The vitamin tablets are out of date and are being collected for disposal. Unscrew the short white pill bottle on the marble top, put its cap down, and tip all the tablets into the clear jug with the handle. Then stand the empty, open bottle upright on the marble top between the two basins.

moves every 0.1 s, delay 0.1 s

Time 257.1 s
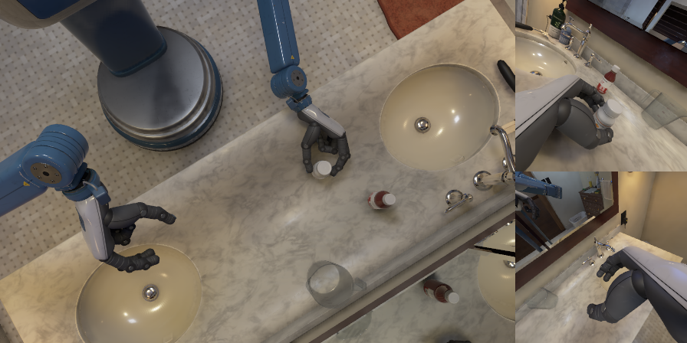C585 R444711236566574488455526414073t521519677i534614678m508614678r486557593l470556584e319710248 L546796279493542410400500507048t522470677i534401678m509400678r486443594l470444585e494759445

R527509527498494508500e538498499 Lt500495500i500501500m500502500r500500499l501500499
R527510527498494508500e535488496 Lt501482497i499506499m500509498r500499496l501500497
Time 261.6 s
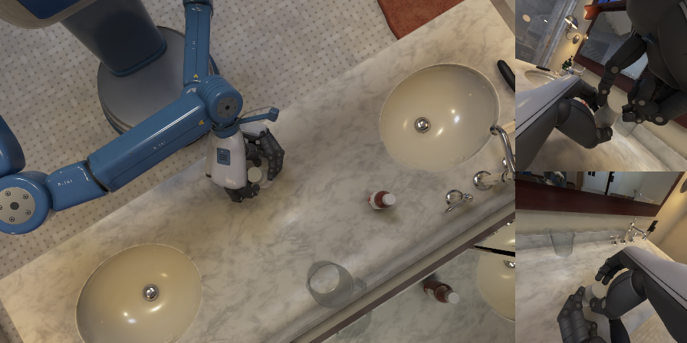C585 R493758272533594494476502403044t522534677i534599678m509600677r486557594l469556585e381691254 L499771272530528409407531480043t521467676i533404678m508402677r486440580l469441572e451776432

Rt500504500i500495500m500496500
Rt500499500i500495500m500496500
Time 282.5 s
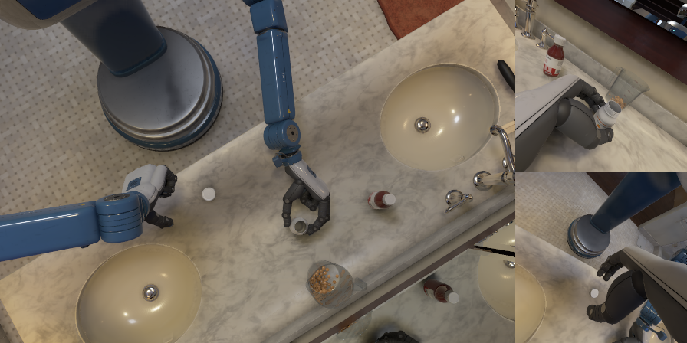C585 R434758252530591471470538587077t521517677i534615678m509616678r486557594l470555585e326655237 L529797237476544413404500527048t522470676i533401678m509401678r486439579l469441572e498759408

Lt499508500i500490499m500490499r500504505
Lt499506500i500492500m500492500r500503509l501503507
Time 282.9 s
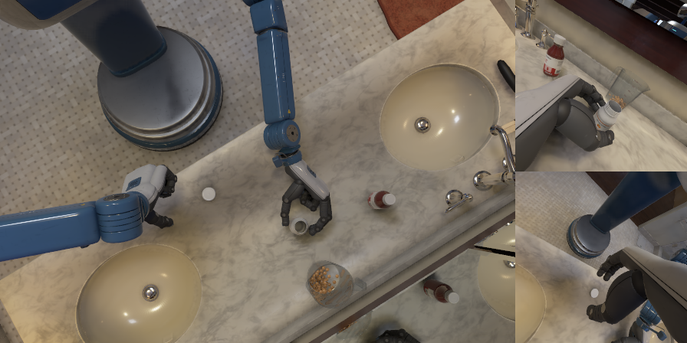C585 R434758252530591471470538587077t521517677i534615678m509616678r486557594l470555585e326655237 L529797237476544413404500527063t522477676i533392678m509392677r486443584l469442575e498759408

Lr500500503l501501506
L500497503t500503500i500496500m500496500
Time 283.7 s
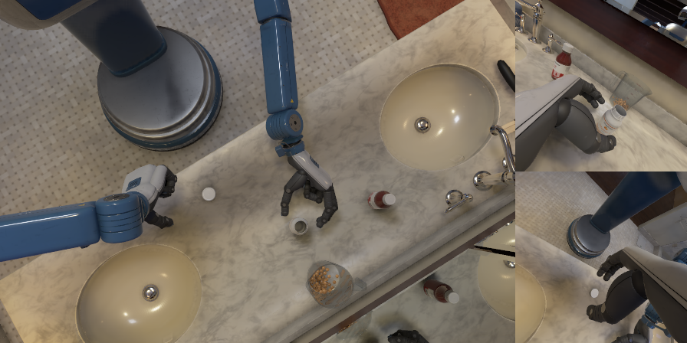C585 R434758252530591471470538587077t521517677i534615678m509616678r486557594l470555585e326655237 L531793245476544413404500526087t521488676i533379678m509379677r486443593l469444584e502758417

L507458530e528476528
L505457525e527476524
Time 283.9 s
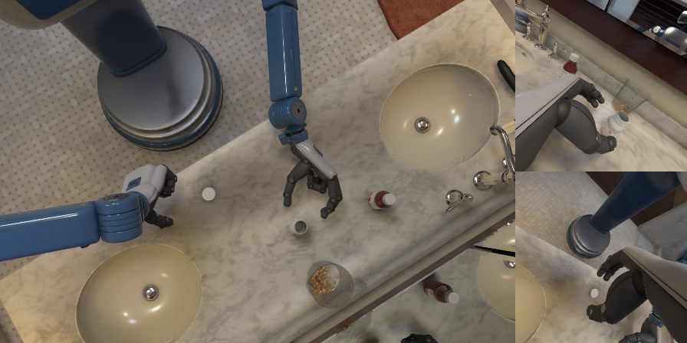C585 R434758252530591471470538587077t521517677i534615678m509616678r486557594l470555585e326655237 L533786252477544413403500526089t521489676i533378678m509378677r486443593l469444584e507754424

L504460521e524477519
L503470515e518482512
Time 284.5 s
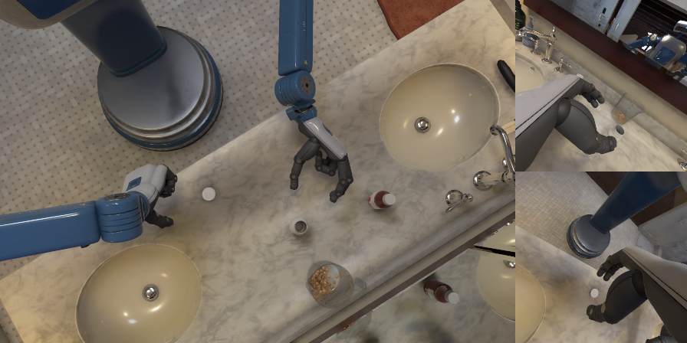C585 R434758252530591471470538587077t521517677i534615678m509616678r486557594l470555585e326655237 L536768262476544413404500526089t521489676i533378678m509378677r486443593l469444584e517744435

hold
hold
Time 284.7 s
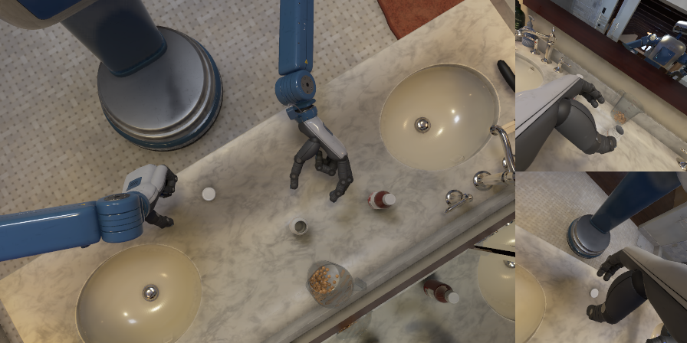C585 R434758252530591471470538587077t521517677i534615678m509616678r486557594l470555585e326655237 L536768262476544413404500527089t521489676i533378678m509378677r486443593l469444584e517744435

hold
hold
L498498499
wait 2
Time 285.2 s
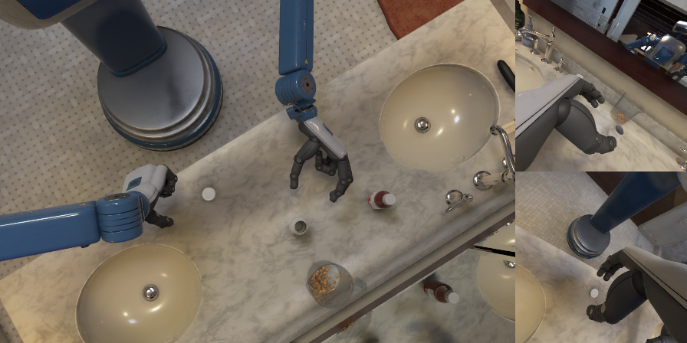C585 R434758252530591471470538587077t521517677i534615678m509616678r486557594l470555585e326655237 L536768262476544413404500527089t521489676i533378678m509378677r486443593l469444584e517744435

hold
L499499501
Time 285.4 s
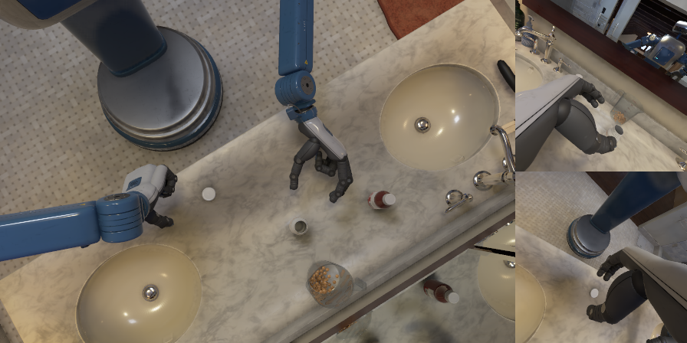C585 R434758252530591471470538587077t521517677i534615678m509616678r486557594l470555585e326655237 L536768262476544413404500527089t521489676i533378678m509378677r486443593l469444584e517744435

hold
hold
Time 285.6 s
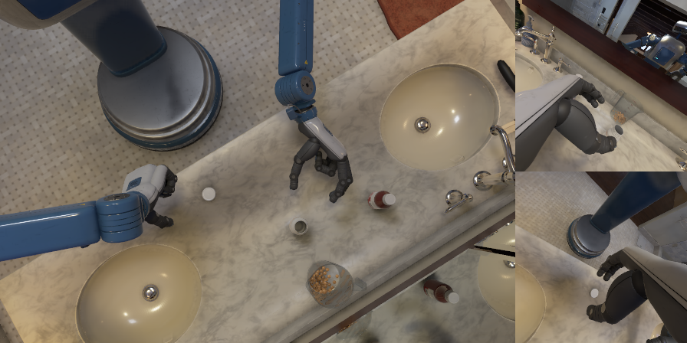C585 R434758252530591471470538587077t521517677i534615678m509616678r486557594l470555585e326655237 L536768262476544413404500527089t521489676i533378678m509378677r486443593l469444584e517744435

hold
hold
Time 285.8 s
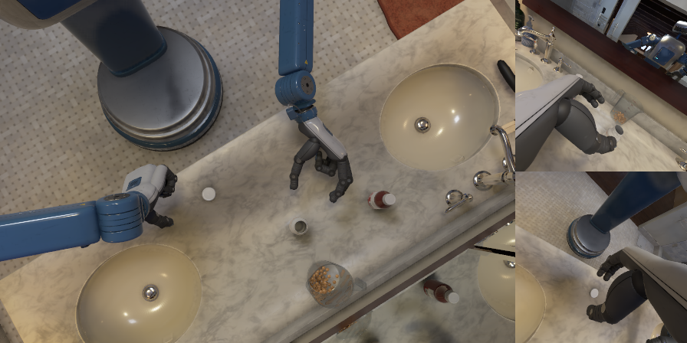C585 R434758252530591471470538587077t521517677i534615678m509616678r486557594l470555585e326655237 L536768262476544413404500527089t521489676i533378678m509378677r486443593l469444584e517744435

hold
hold
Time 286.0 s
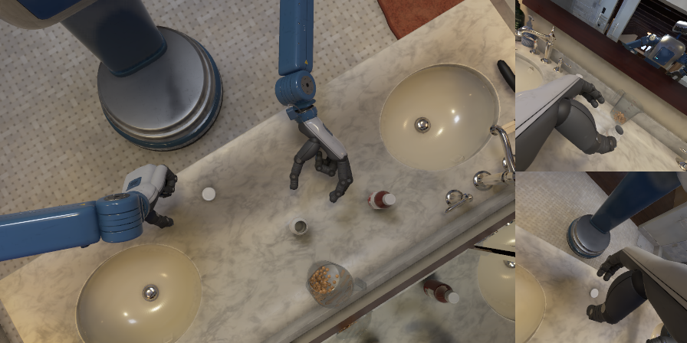C585 R434758252530591471470538587077t521517677i534615678m509616678r486557594l470555585e326655237 L536768262476544413404500527089t521489676i533378678m509378677r486443593l469444584e517744435

done
